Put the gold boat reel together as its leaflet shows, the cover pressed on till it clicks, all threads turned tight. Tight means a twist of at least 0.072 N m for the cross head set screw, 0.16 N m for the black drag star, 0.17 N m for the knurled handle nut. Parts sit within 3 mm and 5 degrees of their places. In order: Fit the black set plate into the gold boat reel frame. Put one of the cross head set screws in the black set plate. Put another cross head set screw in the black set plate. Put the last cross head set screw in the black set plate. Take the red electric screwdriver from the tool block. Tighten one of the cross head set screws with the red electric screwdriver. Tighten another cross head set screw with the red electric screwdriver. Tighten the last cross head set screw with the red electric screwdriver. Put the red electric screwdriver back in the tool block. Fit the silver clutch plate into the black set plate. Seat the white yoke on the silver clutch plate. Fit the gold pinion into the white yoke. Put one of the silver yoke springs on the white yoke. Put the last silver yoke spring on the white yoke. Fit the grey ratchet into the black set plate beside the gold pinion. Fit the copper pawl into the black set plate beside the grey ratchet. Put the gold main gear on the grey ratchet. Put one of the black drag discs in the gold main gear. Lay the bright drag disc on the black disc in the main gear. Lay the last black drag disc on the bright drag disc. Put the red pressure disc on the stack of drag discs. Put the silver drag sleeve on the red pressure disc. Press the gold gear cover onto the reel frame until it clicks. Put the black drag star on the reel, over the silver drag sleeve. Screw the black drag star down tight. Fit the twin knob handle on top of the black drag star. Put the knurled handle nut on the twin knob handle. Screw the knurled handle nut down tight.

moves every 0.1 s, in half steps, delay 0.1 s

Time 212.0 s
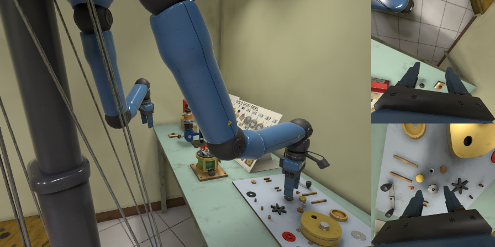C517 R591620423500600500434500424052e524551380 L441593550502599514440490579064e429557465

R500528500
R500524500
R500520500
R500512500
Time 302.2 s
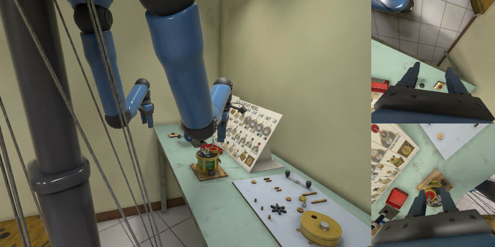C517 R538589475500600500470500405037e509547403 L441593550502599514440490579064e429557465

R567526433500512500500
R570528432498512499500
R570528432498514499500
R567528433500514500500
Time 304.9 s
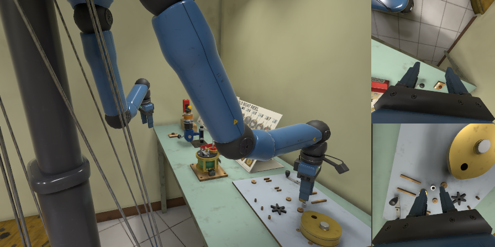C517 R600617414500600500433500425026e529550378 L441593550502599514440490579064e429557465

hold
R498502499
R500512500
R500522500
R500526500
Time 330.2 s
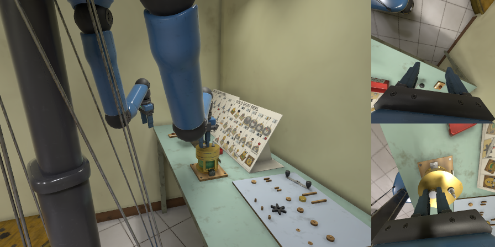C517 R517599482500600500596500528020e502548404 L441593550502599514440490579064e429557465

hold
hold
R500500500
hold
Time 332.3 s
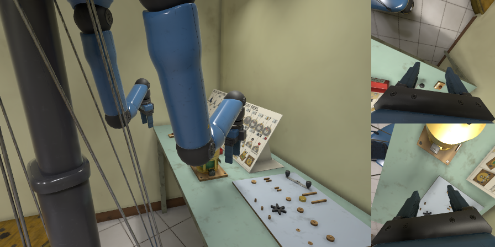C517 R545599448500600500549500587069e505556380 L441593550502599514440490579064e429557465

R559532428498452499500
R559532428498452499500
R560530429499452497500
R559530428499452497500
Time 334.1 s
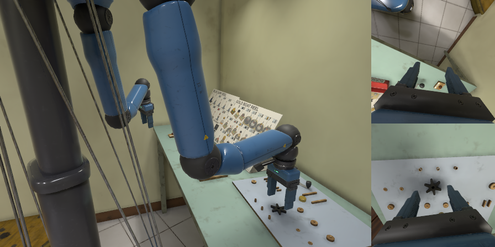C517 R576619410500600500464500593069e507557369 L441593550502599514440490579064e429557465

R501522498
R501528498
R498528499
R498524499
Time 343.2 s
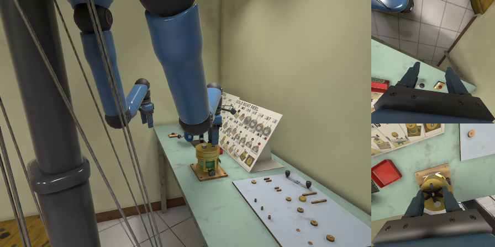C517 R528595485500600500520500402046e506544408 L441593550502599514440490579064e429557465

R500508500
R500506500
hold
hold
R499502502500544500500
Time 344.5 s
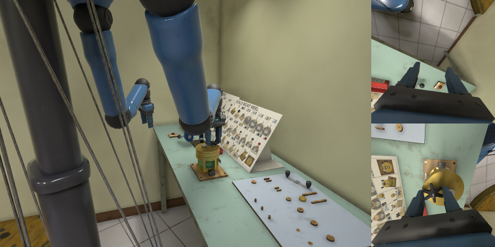C517 R528596485500600500408500461046e506544408 L441593550502599514440490579064e429557465

R499500502500608500500
R499500502500608500500
R499500502500606500500
R499500502500606500500
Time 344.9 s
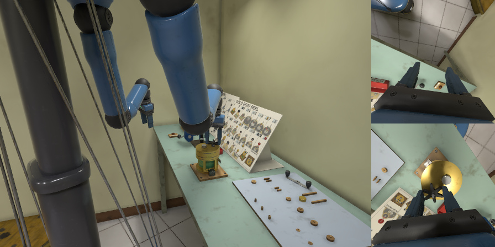C517 R528596485500600500414500550046e506544408 L441593550502599514440490579064e429557465

R499500502500606500500
R499500502500606500500
R499500502500606500500
R499498502501606498500
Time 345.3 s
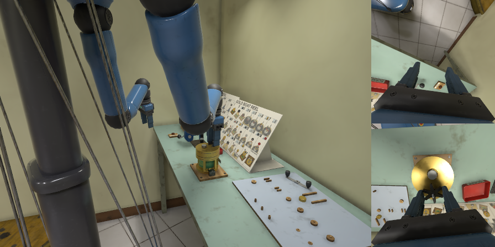C517 R528596485500600500468500595046e506544408 L441593550502599514440490579064e429557465

R499498502501606498500
R499498502500606500500
R499498502500606500500
R499498502501606498500
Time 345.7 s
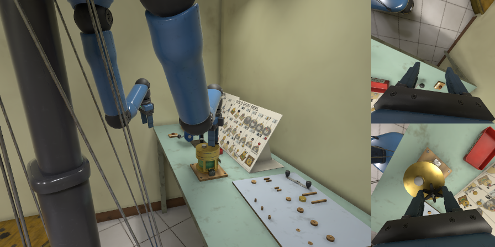C517 R528596484500600500556500583046e506544408 L441593550502599514440490579064e429557465

R499498502500606500500
R499498502500606500500
R499498502501598498500
R499498502500560500500
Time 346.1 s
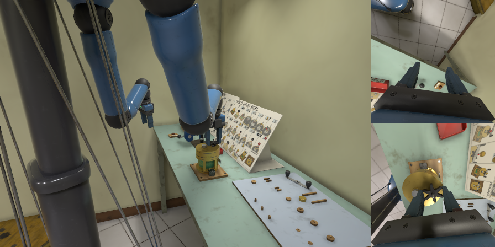C517 R528596484500600500599500516046e506544408 L441593550502599514440490579064e429557465

R499498502500522500500
hold
hold
R499498502500498500512
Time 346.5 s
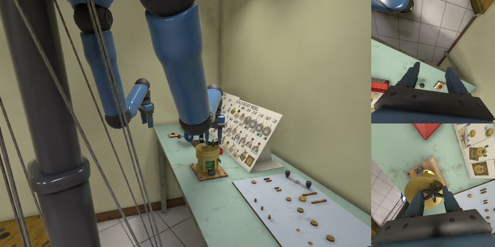C517 R528596484500600499600500498046e506544408 L441593550502599514440490579064e429557465

hold
hold
hold
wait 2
R501498498500492500500
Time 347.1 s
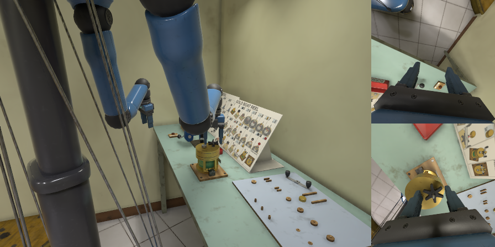C517 R528596485500600500600500498058e506544408 L441593550502599514440490579064e429557465

R501498498500454500500
R500500500500414500500
R500500500500398500500
R500500500500394500500
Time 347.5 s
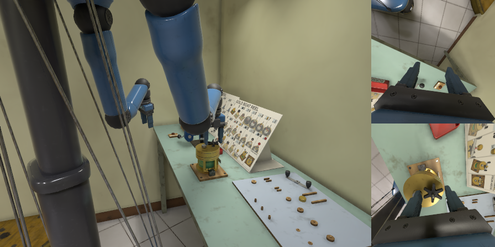C517 R528596485500600500595500532058e506544408 L441593550502599514440490579064e429557465

R500500500500392500500
R498500499500394500500
R498498499500394500500
R501498498500394500500
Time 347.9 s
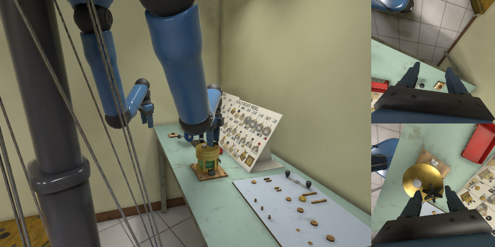C517 R528596485500600500541500591058e506544408 L441593550502599514440490579064e429557465

R501500498500394500500
R500500500500394500500
R500500500500394500500
R500500500500394500500
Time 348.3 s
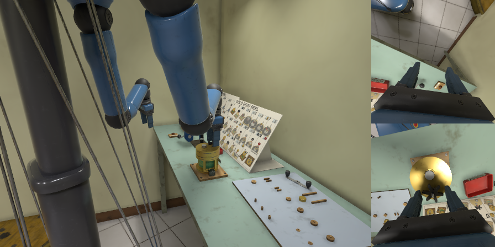C517 R528596485500600500451500587058e506544408 L441593550502599514440490579064e429557465

R500500500500394500500
R500500500498392499500
R500498500498394499500
R498498499500394500500
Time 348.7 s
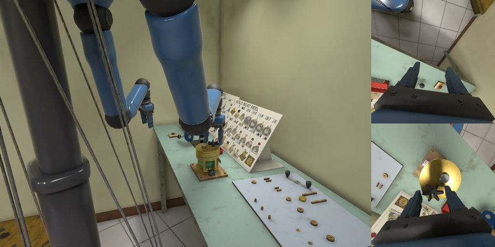C517 R528596485500600500403500523058e506544408 L441593550502599514440490579064e429557465

R498500499500394500500
R501500498500394500500
R500498500500394500500
R500500500500394500500
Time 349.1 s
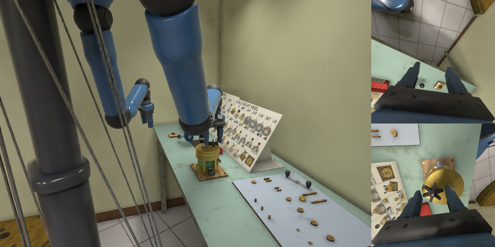C517 R528596485500600500411500454058e506544408 L441593550502599514440490579064e429557465

R500500500500394500500
R500500500500394500500
R500498500500394500500
R500498500500396500500
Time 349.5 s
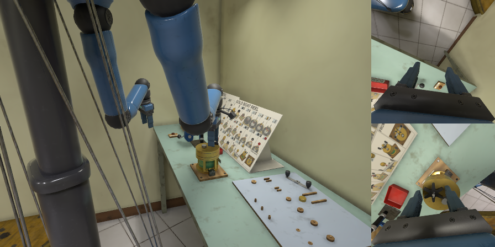C517 R528596485500600500474500404058e506544408 L441593550502599514440490579064e429557465

R500500500501406498500
R498500499501424498500
R498500499500456500500
hold
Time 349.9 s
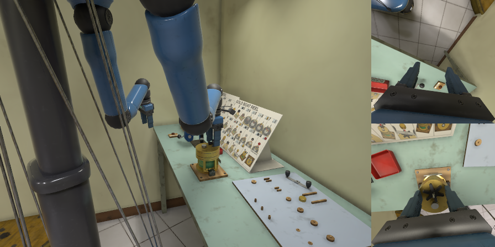C517 R528596485500600500543500410058e506544408 L441593550502599514440490579064e429557465

hold
R501498498500500500483
hold
hold
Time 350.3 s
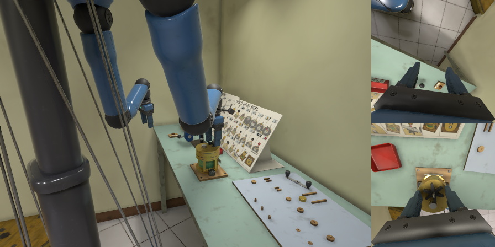C517 R528596485500600500549500413056e506544408 L441593550502599514440490579064e429557465

R500500500
R499500502500508500500
R499500502500546500500
R499500502500584500500
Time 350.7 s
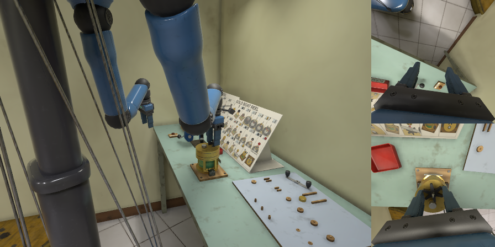C517 R528596485500600500547500412046e506544408 L441593550502599514440490579064e429557465

R499500502500600500500
R499500502500604500500
R499500502500604500500
R499500502500604500500
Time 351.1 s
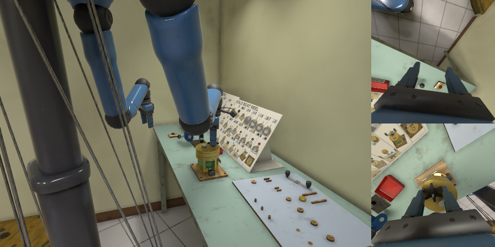C517 R528596484500600500477500403046e506544408 L441593550502599514440490579064e429557465

R499500502500606500500
R499500502500606500500
R499500502500604500500
R499500502500604500500
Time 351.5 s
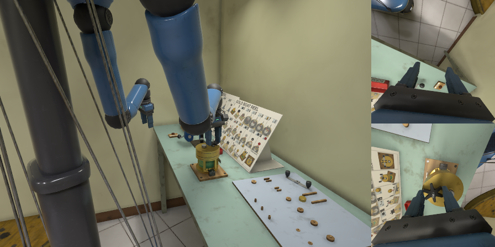C517 R528596484500600500409500458046e506544408 L441593550502599514440490579064e429557465

R499500502500604500500
R499500502500604500500
R499500502500604500500
R499500502500604500500
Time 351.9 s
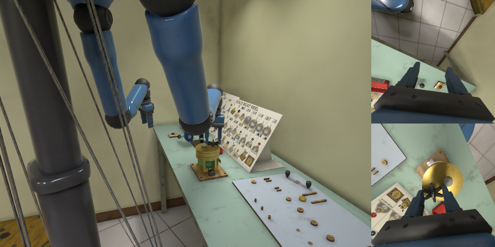C517 R528596484500600500404500527046e506544408 L441593550502599514440490579064e429557465

R499500502500606500500
R499500502500606500500
R499500502501604498500
R499500502501604498500
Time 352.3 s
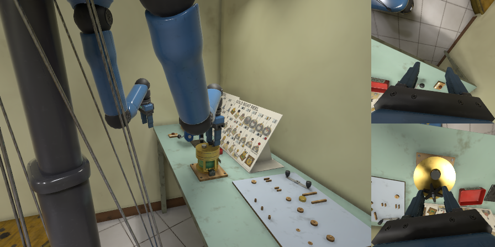C517 R528596484500600500453500588046e506544408 L441593550502599514440490579064e429557465

R499500502500604500500
R499500502500604500500
R499500502500604500500
R499500502500604500500
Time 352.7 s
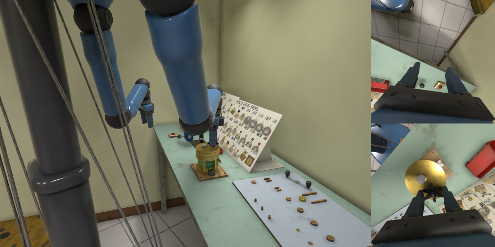C517 R528596485500600500531500595046e506544408 L441593550502599514440490579064e429557465

R499500502501604498500
R499500502500604500500
R499498502500604500500
R499498502501596498500
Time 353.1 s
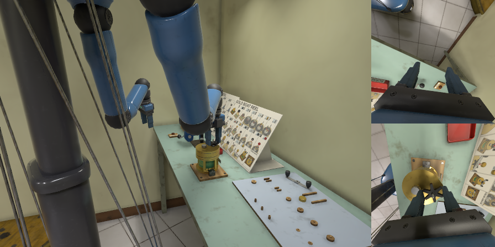C517 R528596485500600500590500544046e506544408 L441593550502599514440490579064e429557465

R499498502500560500500
hold
hold
hold
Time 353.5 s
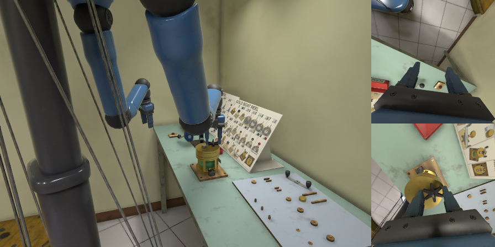C517 R528596485500600500600500498046e506544408 L441593550502599514440490579064e429557465

R499498502500500500512
hold
hold
hold
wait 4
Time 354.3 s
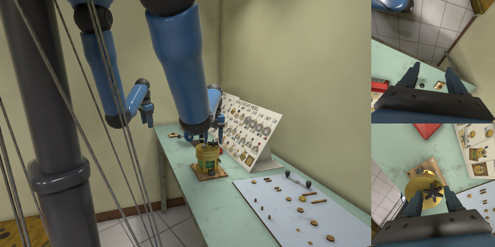C517 R528596485500600500600500498058e506544408 L441593550502599514440490579064e429557465

R501500498500476500500
R501500498500432500500
R501500498500402500500
R500500500500394500500
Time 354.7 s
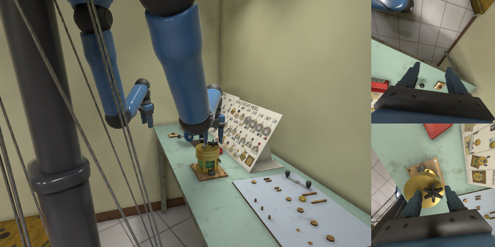C517 R528596485500600500597500523058e506544408 L441593550502599514440490579064e429557465

R498500499500394500500
R498498499500394500500
R500498500500394500500
R500500500500394500500
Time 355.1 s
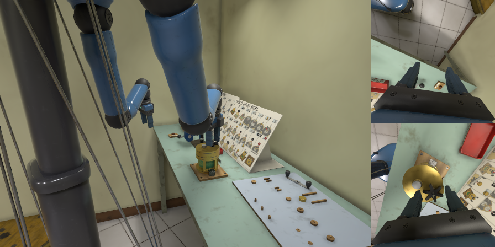C517 R528596485500600500541500591058e506544408 L441593550502599514440490579064e429557465

R500500500500394500500
R501500498499392502500
R501500498500394500500
R500500500500394500500
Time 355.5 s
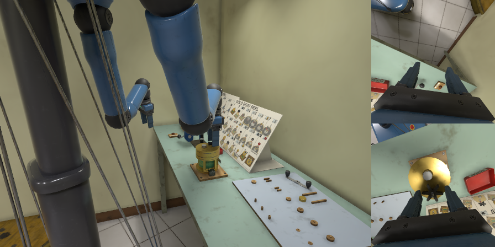C517 R528596485500600500470500595058e506544408 L441593550502599514440490579064e429557465

R498500499500394500500
R500498500500394500500
R500500500500394500500
R500500500500394500500
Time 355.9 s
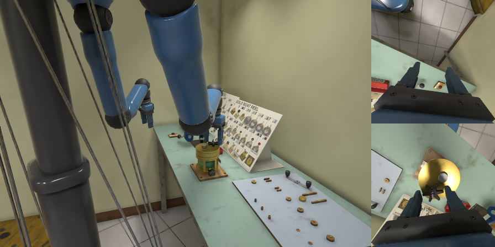C517 R528596485500600500410500543058e506544408 L441593550502599514440490579064e429557465

R500500500500394500500
R500498500500394500500
R500498500501392498500
R500498500501394498500
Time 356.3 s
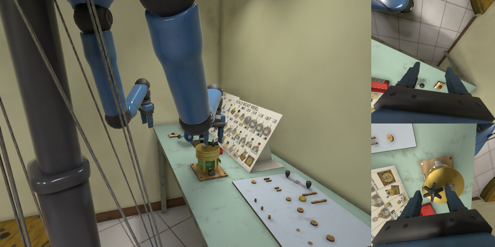C517 R528596485499600500407499463058e506544408 L441593550502599514440490579064e429557465

R498500499498394499500
R498500499498394499500
R500500500500394500500
R500500500500394500500
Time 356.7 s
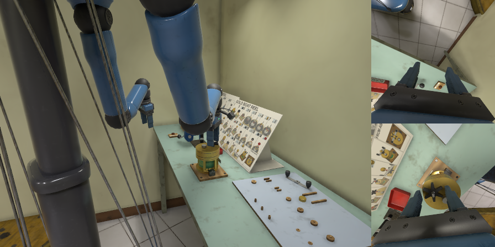C517 R528596485500600500474500403058e506544408 L441593550502599514440490579064e429557465

R501500498500400500500
R500498500500414500500
R500498500500440500500
R500500500500472500500
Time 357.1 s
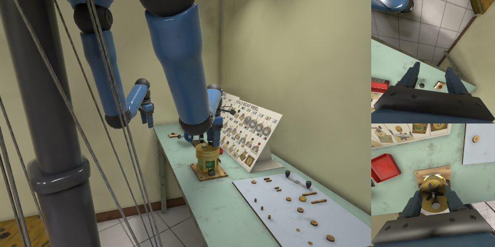C517 R528596485500600500538500407058e506544408 L441593550502599514440490579064e429557465

hold
hold
R498498499500502500483
hold
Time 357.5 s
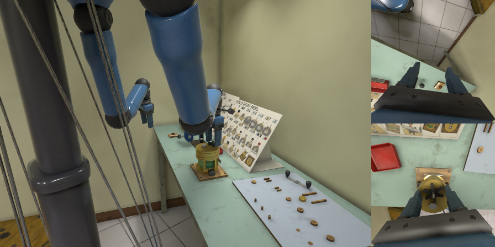C517 R528596485500600500549500413058e506544408 L441593550502599514440490579064e429557465

hold
hold
hold
hold
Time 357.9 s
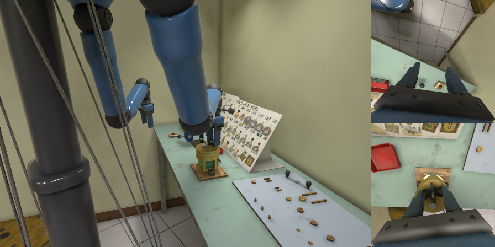C517 R528596484500600499548499412046e506544408 L441593550502599514440490579064e429557465

R499500502502524501500
R499500502502566501500
R499500502502594501500
R499500502502604501500
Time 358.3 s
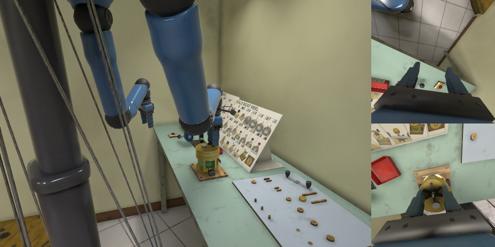C517 R528596484500600499517499401046e506544408 L441593550502599514440490579064e429557465

R499500502502604501500
R499500502503604499500
R500500500501604498500
R500500500502604501500
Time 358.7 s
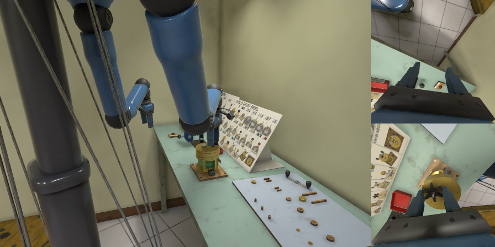C517 R528596485500600499441500420046e506544408 L441593550502599514440490579064e429557465

R500500500502604501500
R499500502501604498500
R499500502500604500500
R499500502500604500500
